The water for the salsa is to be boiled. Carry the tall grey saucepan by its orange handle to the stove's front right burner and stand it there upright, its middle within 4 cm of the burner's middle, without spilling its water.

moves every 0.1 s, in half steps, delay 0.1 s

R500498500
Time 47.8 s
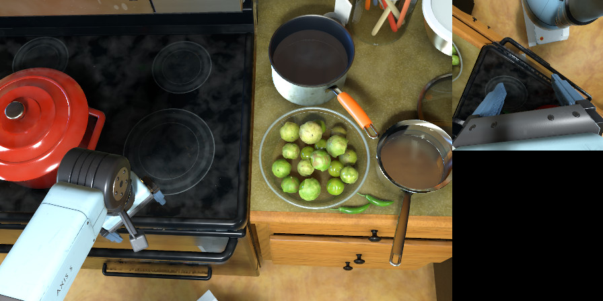C567 R436722306500600500425500433094e412629203

R517502515504514499500
R542508537511536498500
R567514556518558498500
R582518567522572497500
R592522575528580498500
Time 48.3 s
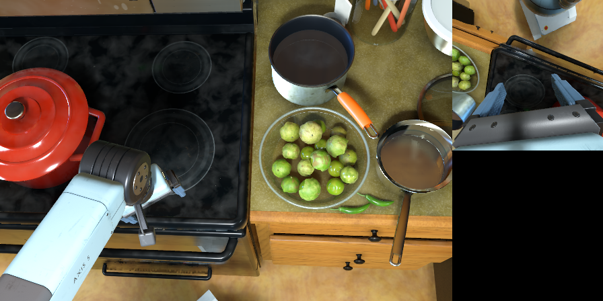C567 R449725316504599511406507467094e413628211

R601524581532588500500
R610522582538594503500
R615524584545598506500
R611522577550596509500
R605518569553592510500
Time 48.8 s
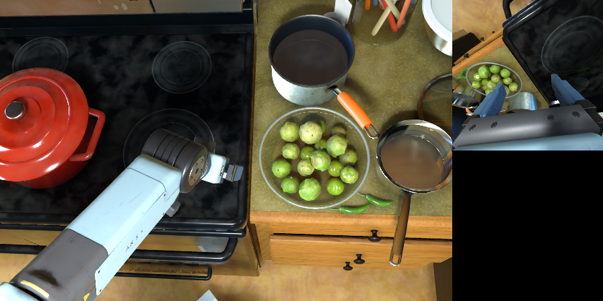C567 R478732338520591536414498551094e419629229

R598514559554586512500
R590514550556578515500
R585512543557572517500
R585508539565572521500
R587508535575574524500
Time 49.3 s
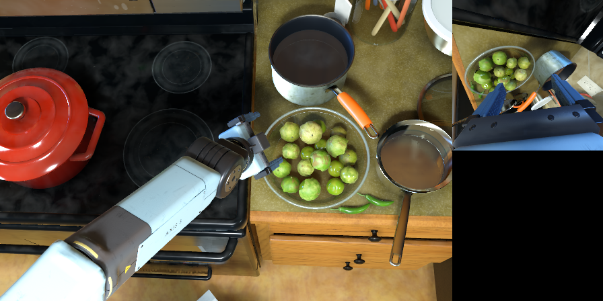C567 R502736351541571557471451582094e425631243

R582506524576568526500e529514553
R571506515573556525500e536516546
R563502508573548525500
R558502504576544526500
R555500496577540525500
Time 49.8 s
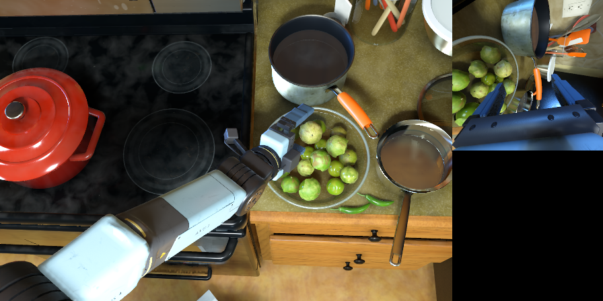C567 R521737356561540569523408533094e435635255

R548498492575532524500
R539496490567524520500
R530496487556516515500
R519498489541510511500
R513498494524506507500
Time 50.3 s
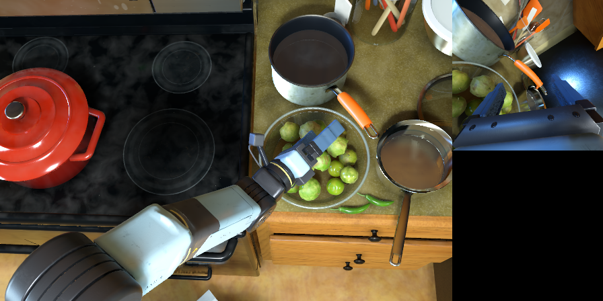C567 R530737353571512570540412474094e445640263

R506498498511502502500
hold
hold
R500496500500500500500
hold
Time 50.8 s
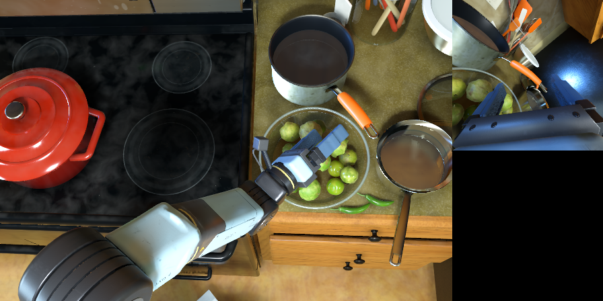C567 R531737353571509570541414470094e447641264

hold
hold
hold
R502496499
hold
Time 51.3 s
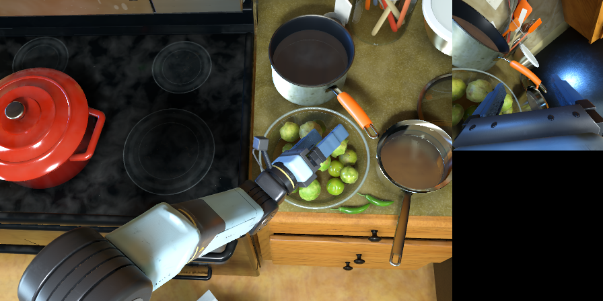C567 R531737353571509570541414470094e447641264

hold
hold
R510504510
R521510524
R534512535
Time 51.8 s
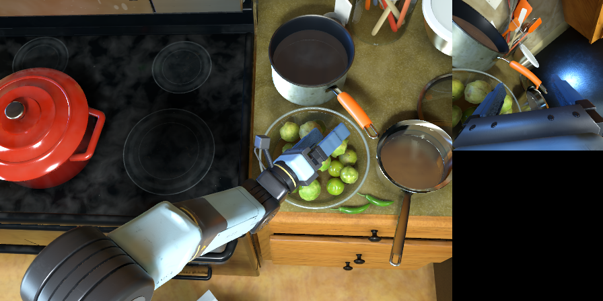C567 R533738355571509570541414470094e448642266

R539512539
R544510543
R545506544
R545504544501500502500
R543504541502500503500
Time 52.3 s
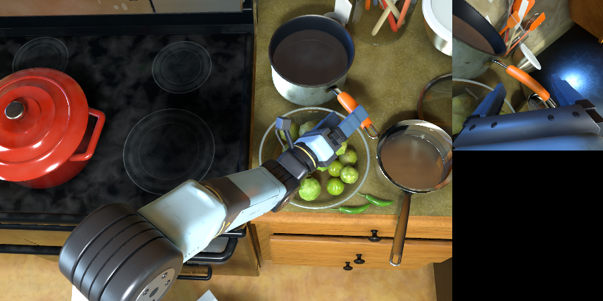C567 R545741367571509570541414469094e456649274

R536502536506500505500
R531500527510500508460
R522500519512502511460
R512500511511502512460
hold
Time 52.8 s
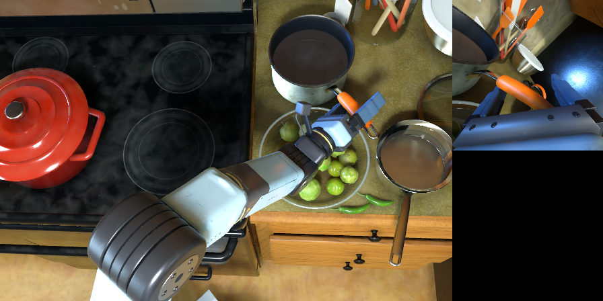C567 R552742374571509570548421462084e461653278

R503498501501500502460
R502494499502500499460
R502492499503500501460
R498492504509500503460
R498492504512500504460
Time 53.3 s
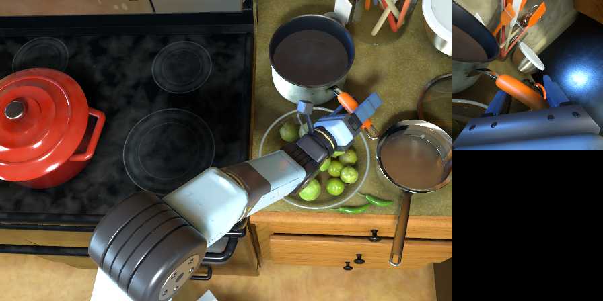C567 R552742373571512570546418466063e460653278

R498492504513500505460
R496492505516502509460
R496492505517502508460
R498492504517500508460
hold
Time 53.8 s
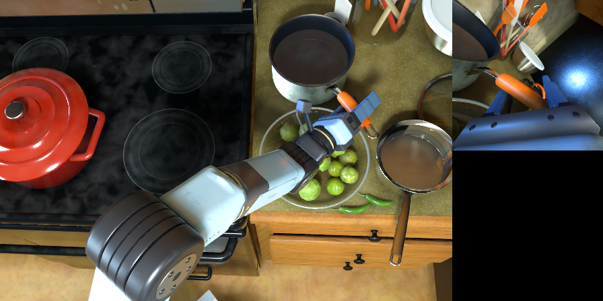C567 R552742373571512569545417468060e460653278

R498492504
hold
hold
R498486504518500509500
R498478504520500511500
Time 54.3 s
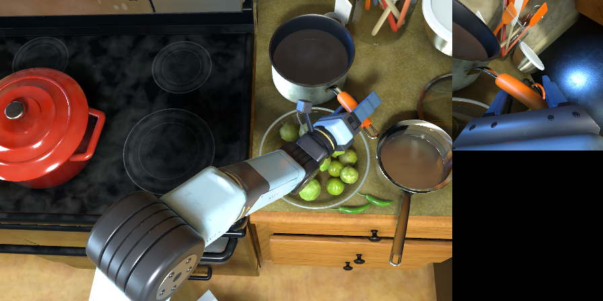C567 R552742373571512569545417468060e460652278

R498464504522502511500
R498450501
R500440500526500514500
R500438500
R502442499
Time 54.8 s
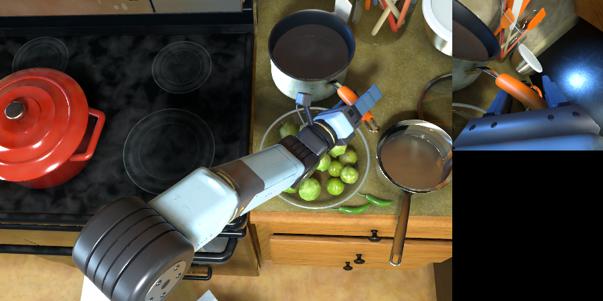C567 R552734374570514570547417470060e457649273

R502448499
R498456501
R497464502
R499472498
hold
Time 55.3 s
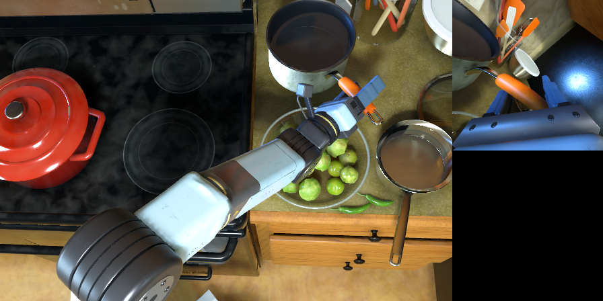C567 R552727374570514570547417470060e454646270

hold
hold
hold
R498482494527500511500
R495486493526504509500
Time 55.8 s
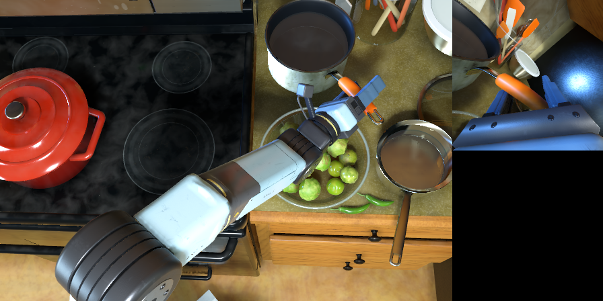C567 R552726373571512570545417469060e454646270

R479490495523494513500
R468490488524484517500
R465484480525484515500
R462484480524488510500
R452486482524486510500
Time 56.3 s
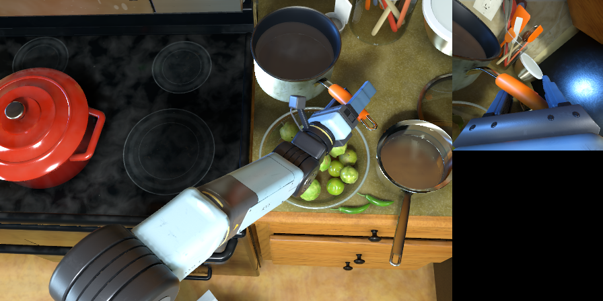C567 R544727370561514578550417475060e453643264

R443488481522482514500
R438486477522480514500
R435486476522480514500
R429486481523480516500
R424486481521480517500
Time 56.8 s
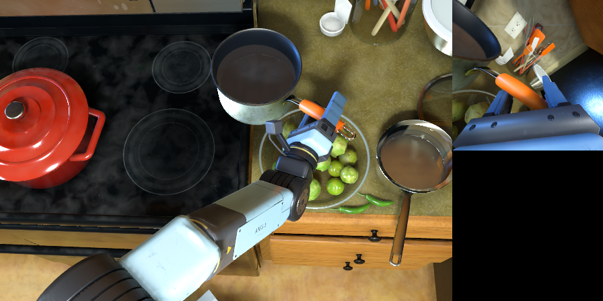C567 R527727364540515590555418489060e451639254

R423488483518478516500
R420490482517478518500
R421492484518478519500
R419496488519480521500
R422502488516480520500
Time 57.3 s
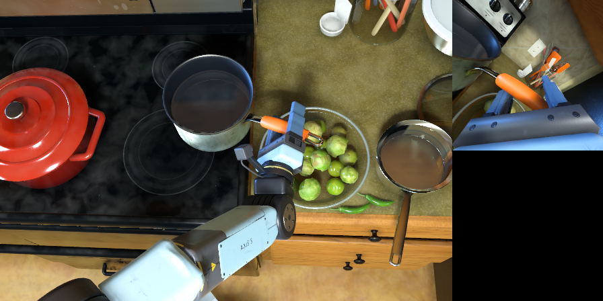C567 R505727360516514598556417502060e447636248

R423506487513482523500
R431510487511482524500
R436510491511484524500
R446514491510488525500
R454514493510490525500
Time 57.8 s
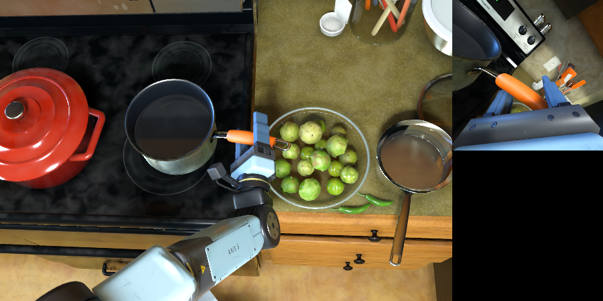C567 R488732357498513599553416512060e446635248

R465514495509492528500
R478512496506496527500
R491512497
R496510498
R499506498506496527500
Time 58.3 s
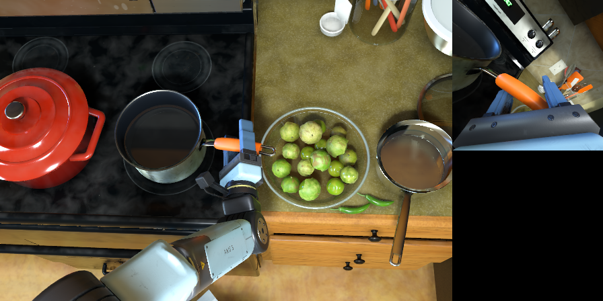C567 R482739356495513599553416513060e448637251

R501500497
R502498499508502519500
R499494498508502512500
R499494498506498508500
R499494498505498507460
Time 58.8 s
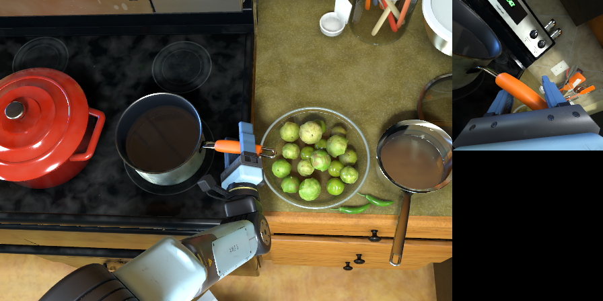C567 R483740356494512599550415513057e450638253

R500494500504500509460
R500496500505500514490
R500496500506500515490
R499496498506500515490
R499494498504502517490
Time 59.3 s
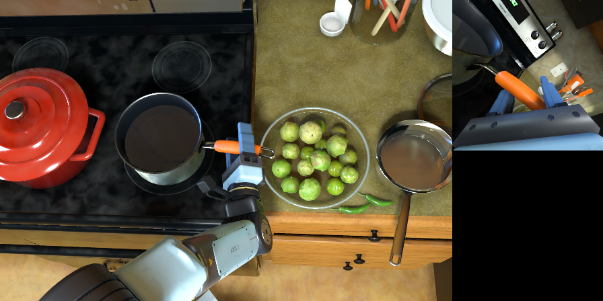C567 R483740356493512599547413514053e450638253

hold
hold
hold
R498496501506500513540
R500496500506498508540
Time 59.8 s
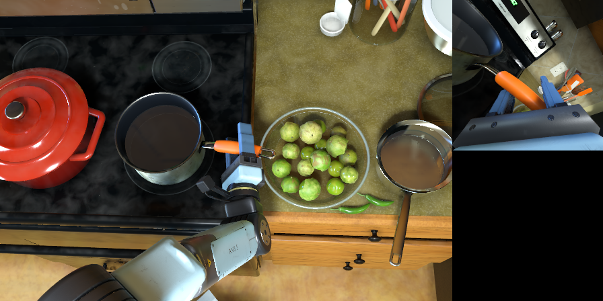C567 R483740356494512599547413513053e450638253

R499496498505498507540
R500496493505500507538
R503496476504500502500
R505494458
R505488443
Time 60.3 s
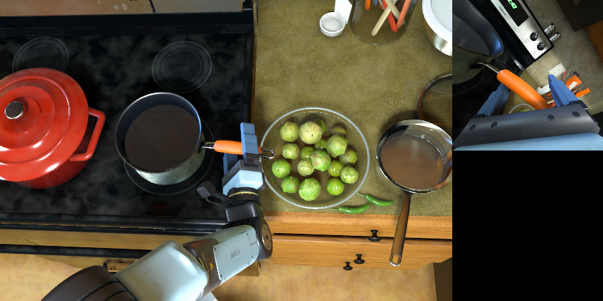C567 R483739351493509599547413512092e450638251

R502482436
R504470432
R505456433
R505446441
R503442452
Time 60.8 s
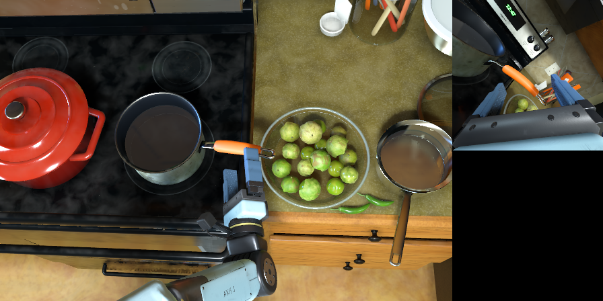C567 R484730334493509599548413511094e440632238

R503448466
R501460477
R502478489
hold
hold
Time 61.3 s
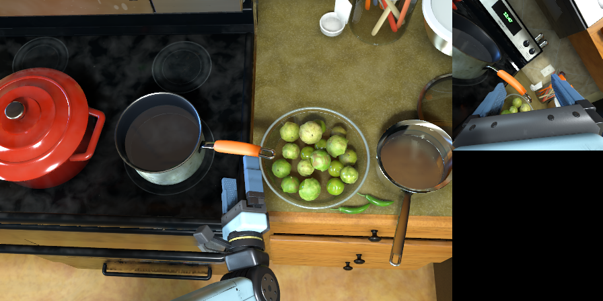C567 R484722329493509599548413512094e431630231

hold
hold
hold
hold
hold
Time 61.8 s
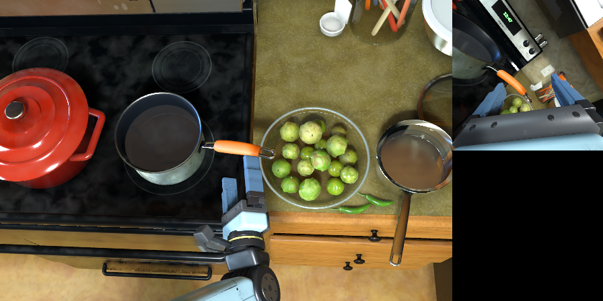C567 R484722329493509599548413512094e432630231

hold
hold
hold
hold
hold
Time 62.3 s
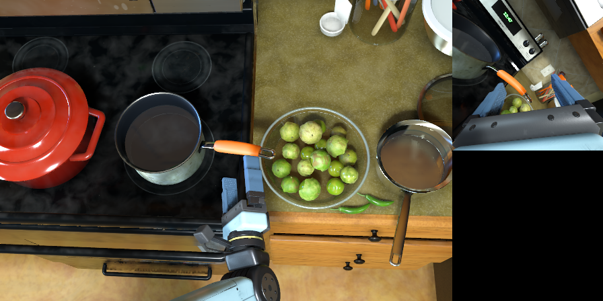C567 R484722329493509599548413512094e432630231

hold
hold
hold
hold
hold
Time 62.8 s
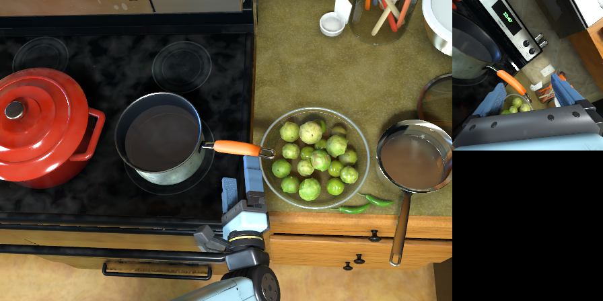C567 R484722329493509599548413512094e432630231

done
